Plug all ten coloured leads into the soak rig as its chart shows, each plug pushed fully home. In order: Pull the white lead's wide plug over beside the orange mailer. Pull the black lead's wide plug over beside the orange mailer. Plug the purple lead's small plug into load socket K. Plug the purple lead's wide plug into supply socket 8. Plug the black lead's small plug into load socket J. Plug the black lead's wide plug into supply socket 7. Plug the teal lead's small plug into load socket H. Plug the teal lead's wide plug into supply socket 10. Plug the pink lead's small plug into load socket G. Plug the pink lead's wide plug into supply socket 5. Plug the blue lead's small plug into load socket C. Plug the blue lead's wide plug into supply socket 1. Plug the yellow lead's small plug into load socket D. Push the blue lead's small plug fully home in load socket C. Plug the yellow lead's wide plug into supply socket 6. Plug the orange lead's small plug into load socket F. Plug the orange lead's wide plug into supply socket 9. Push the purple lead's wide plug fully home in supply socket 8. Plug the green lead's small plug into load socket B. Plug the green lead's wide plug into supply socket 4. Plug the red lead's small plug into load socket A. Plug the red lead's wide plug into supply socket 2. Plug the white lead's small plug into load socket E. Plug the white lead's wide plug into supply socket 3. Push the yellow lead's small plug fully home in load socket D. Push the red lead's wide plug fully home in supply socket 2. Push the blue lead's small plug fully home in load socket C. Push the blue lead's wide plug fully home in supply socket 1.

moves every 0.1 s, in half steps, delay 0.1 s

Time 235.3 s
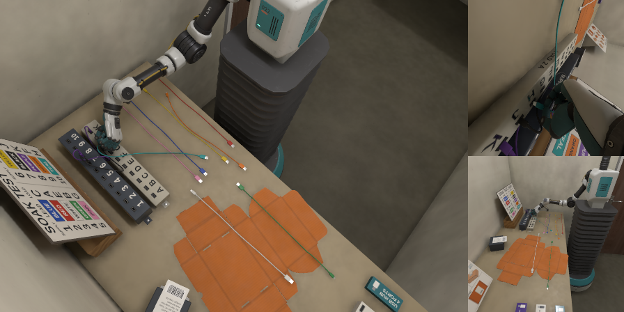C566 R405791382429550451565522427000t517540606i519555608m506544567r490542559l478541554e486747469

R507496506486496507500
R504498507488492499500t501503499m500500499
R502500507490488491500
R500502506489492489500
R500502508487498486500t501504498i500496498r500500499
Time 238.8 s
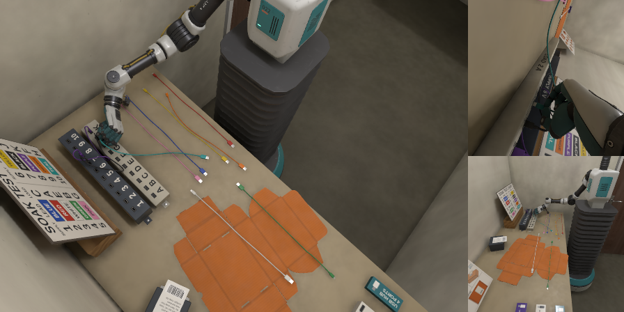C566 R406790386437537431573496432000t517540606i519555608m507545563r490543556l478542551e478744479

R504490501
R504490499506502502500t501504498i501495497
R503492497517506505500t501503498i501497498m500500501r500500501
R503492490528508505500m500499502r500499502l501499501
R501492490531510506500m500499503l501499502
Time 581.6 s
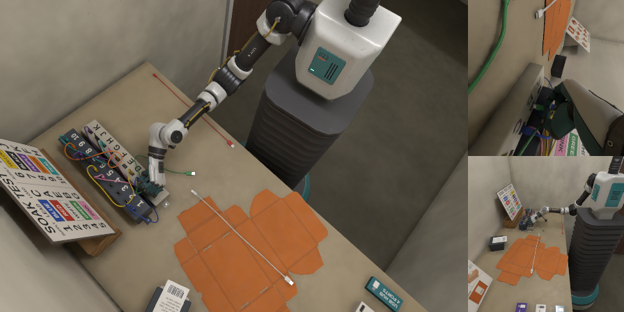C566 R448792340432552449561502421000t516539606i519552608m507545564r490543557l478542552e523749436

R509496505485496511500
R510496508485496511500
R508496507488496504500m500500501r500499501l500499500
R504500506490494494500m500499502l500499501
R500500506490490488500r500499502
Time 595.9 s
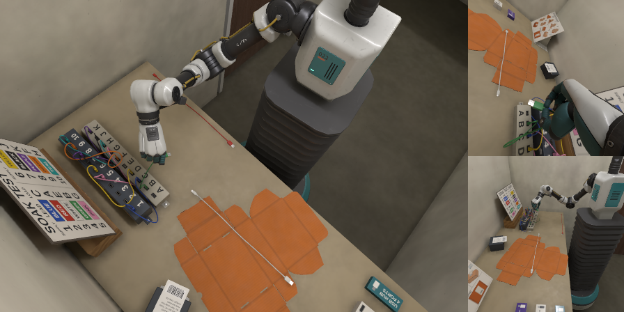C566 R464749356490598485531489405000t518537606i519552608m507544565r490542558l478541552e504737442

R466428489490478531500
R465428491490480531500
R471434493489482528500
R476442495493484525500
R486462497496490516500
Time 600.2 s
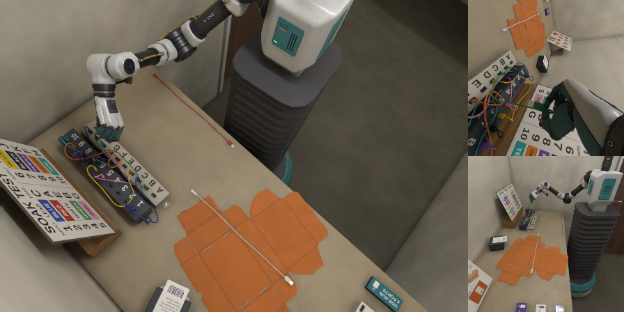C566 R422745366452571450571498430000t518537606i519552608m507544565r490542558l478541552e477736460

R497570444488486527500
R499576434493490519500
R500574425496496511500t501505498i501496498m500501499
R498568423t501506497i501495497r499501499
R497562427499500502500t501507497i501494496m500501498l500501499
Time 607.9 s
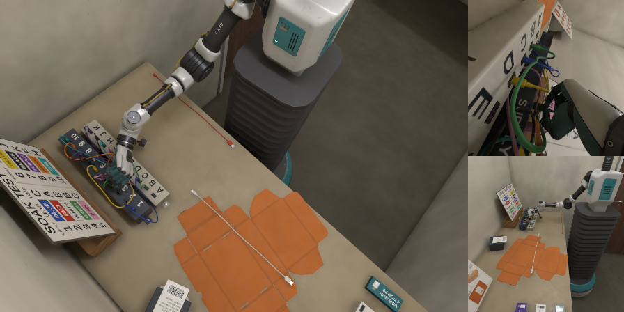C566 R421782343429533437562486423000t516539607i520552608m507545563r489543556l478542551e493744445

R502526507
R502528507
hold
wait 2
R502520505503500499500
R502514505500500500500
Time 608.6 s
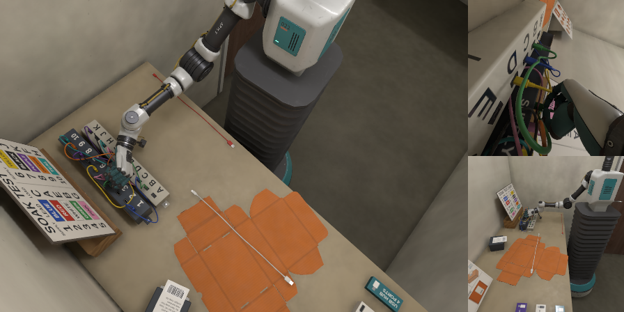C566 R420782342429532437562485423000t516539607i520552608m507545563r489543556l478542551e492743444

R503506503
R502498501
R502496501t502508495i501492495m500500503r500500502l501499501
Rt502502498i500500498m499499506r501497504l501498505
R504494501t501497499i498506499m499499510r501498508l501498507
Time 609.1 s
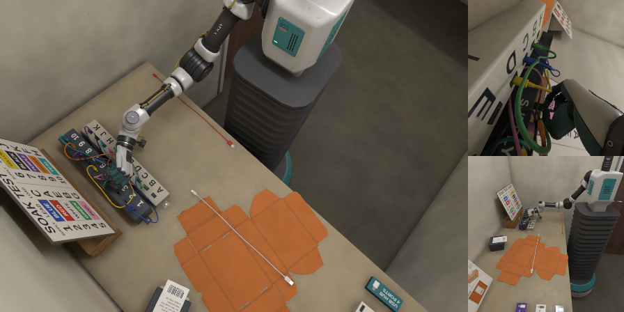C566 R420782342429532437562485423000t517539607i520552608m507545564r489542557l478541552e493744445

R508490503t501496500i498507500m499499509l500499504
R513484505i498506500m500500506
R516478508i499502501r500500502l500500502
R519472513r500500502l500500502
R522462516t500498500i500501500
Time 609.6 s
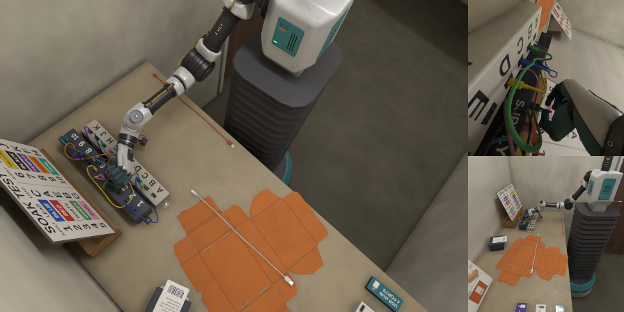C566 R422780344429532437562485423002t518535606i518559608m506544574r490540565l478539558e494745447

R527448520
R535436528t500499500
R545432546
R551438565501500503500
R554452586505498504500
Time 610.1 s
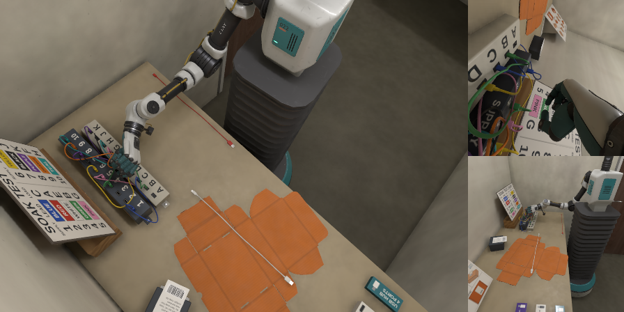C566 R429767351429532437562485423003t518534606i518560608m506544574r490540566l478540559e501750456

R554468596511494504500
R543488597521488506500
R529506589531484509500
R514518578535482509500
R508524571537482509500
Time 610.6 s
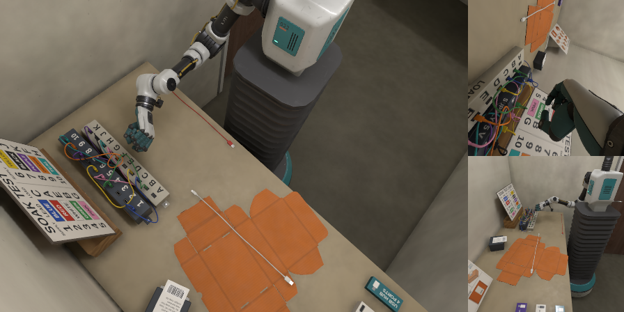C566 R439764372432538437568500427003t518534606i518560608m506544574r490540566l478540559e504751479

R503522567538484507500
R502520569539484510500
R501518566537484509500
R501516560533486508500
R501508537522492504500
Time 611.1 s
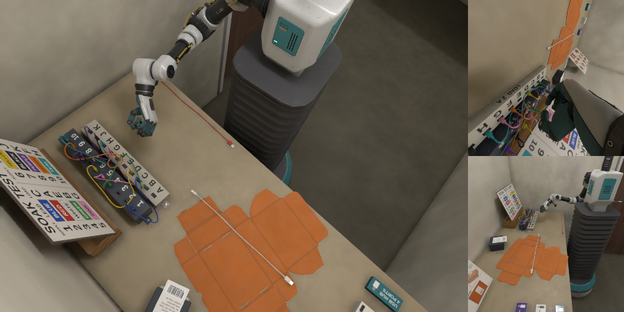C566 R440769388437552442576525440003t518534606i518560608m506544574r490540566l478540559e496744493

R503502516
hold
hold
hold
hold
R501498498
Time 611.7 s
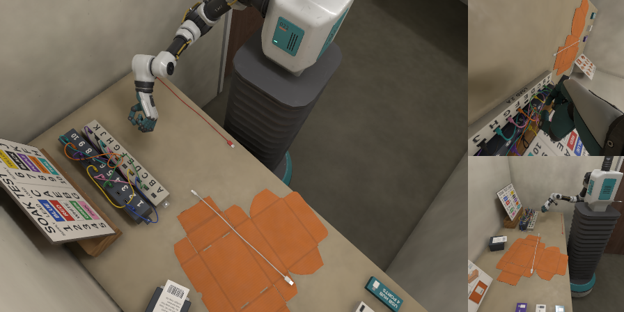C566 R440770392438555444577530444003t518534606i518560608m506544574r490540566l478540559e494741496

R499500496
hold
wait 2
B500501501
B499509509
B496522523
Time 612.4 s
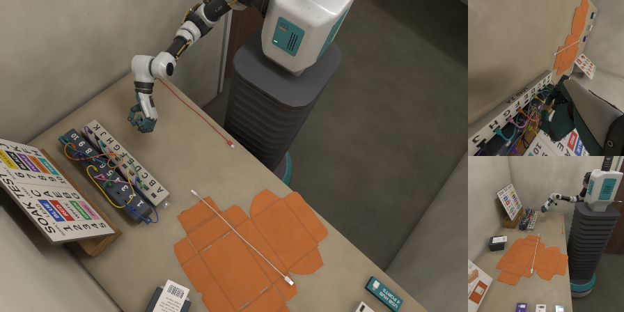C566 R440771392438555444577530444003t518534606i518560608m506544574r490540566l478540559e494742496

B494535536
B493542542
R511494494 B493540540
B495530531
B497515516
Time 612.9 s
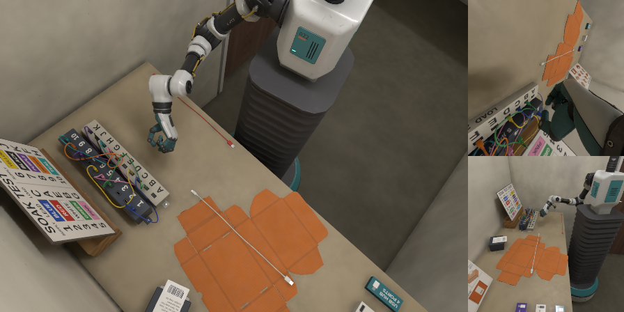C566 R463770369445555437583530453003t518534606i518560608m506544574r490540566l478540559e504743479

hold
hold
hold
hold
hold
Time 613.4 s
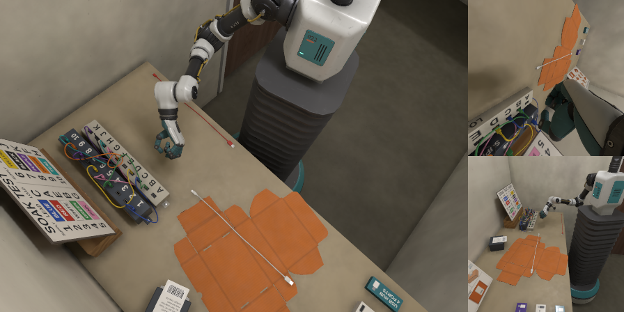C566 R466771367447555436585529455003t518534606i518560608m506544574r490540566l478540559e505741477

hold
hold
hold
hold
hold
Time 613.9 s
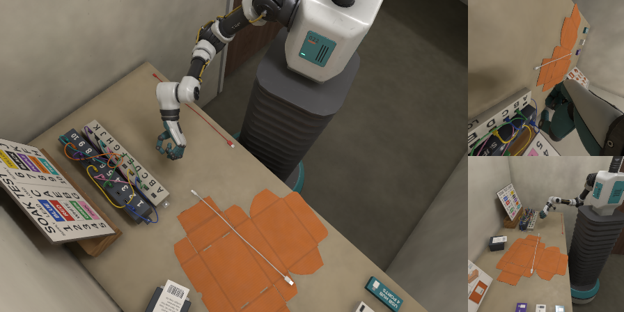C566 R467771366447555436584530455003t518534606i518560608m506544574r490540566l478540559e506742476

hold
R499516518512496504500
R495536543521490507500
R489554567531486510500
R487556575534484509500
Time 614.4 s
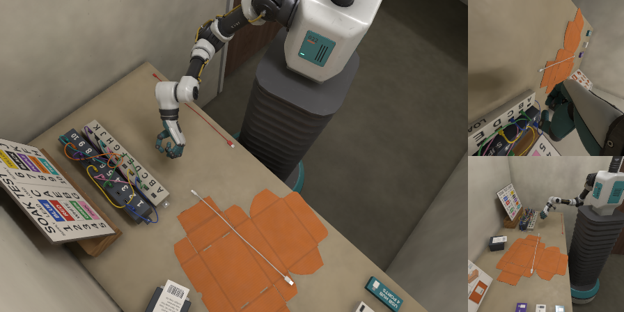C566 R466774369447558438585534460003t518534606i518560608m506544574r490540566l478540559e505741478

R486556581535484510500
R487554584536482508500
R487550588537482507500
R486544590537480507500
R486538590536480506500
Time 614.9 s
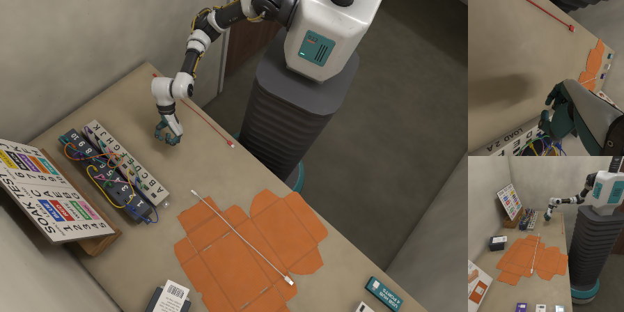C566 R463788389451570449586548483003t518534606i518560608m506544574r490540566l478540559e501735485

R485536594537480504500
R485530594538480502500
R485526594538480502500
R485520594536480501500
R485516596537480499500
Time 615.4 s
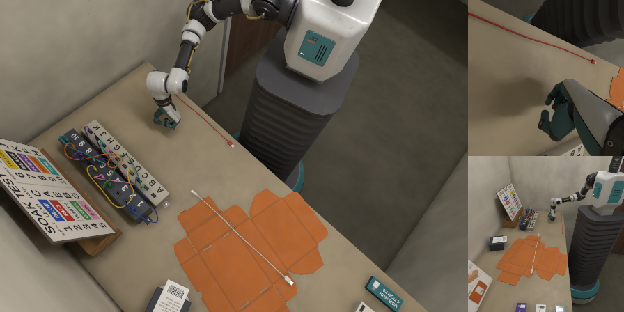C566 R460797411455582463585552512003t518534606i518560608m506544574r490540566l478540559e497727491

R485508596537480499500
R485504596538480498500
R485500596537480495500
R485496596535480494500
R483488595535480494500
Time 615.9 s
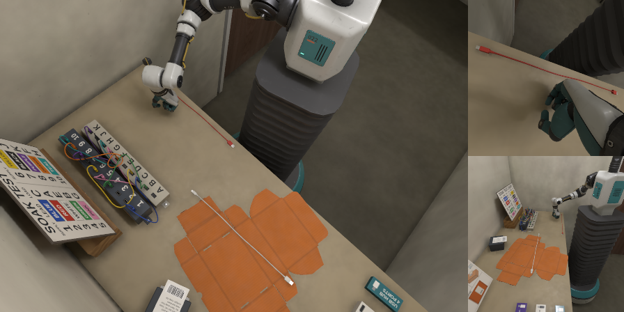C566 R456800435461590481581543540003t518534606i518560608m506544574r490540566l478540559e492720496

R484484593536480492500
R485478592537480490500
R484474589537482490500
R482468588537482490500
R481468585535484489500
